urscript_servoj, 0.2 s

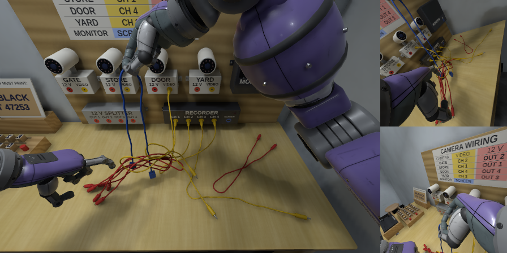R joints 100 14 -42 110 66 -86 73, 460 117 391, -23 63 -74, 94 34 0, 0, tips 18 38 107, 19 51 108, 7 45 62, -10 43 56. L joints -6 76 32 143 75 -64 10, 348 249 161, -3 2 -100, -81 58 4, 42, tips 17 -27 106, 25 -124 108, 6 -43 74, -10 -40 66. Torso joints 409. Base. Head 0 43. Camera 177 0 515, 74 0 -68, 0 -100 0
servoj([1.7537, 0.2441, -0.7255, 1.9191, 1.1540, -1.5000, 1.2788]) # right
rq_move(255) # right
set_thumb([0.018, 0.038, 0.107]) # right
set_index([0.019, 0.051, 0.108]) # right
set_middle([0.007, 0.045, 0.062]) # right
set_ring([-0.010, 0.043, 0.056]) # right
servoj([-0.1062, 1.3190, 0.5620, 2.5036, 1.3041, -1.1104, 0.1760]) # left
rq_move(144) # left
set_thumb([0.017, -0.027, 0.106]) # left
set_index([0.025, -0.124, 0.108]) # left
set_middle([0.006, -0.043, 0.074]) # left
set_ring([-0.010, -0.040, 0.066]) # left
set_torso([0.409])
set_base([0.000, 0.000, 0.0000])
set_head([-0.0013, 0.7424])

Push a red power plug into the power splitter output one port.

set_thumb([0.019, 0.051, 0.099]) # right
set_index([0.022, 0.040, 0.100]) # right
set_ring([-0.010, 0.043, 0.055]) # right
servoj([-0.1065, 1.3173, 0.5618, 2.5036, 1.3035, -1.1094, 0.1760]) # left
rq_move(137) # left
set_thumb([0.017, -0.027, 0.107]) # left
set_index([0.025, -0.130, 0.106]) # left
set_middle([0.006, -0.044, 0.074]) # left
set_ring([-0.010, -0.040, 0.065]) # left
set_base([0.000, 0.000, -0.0001])
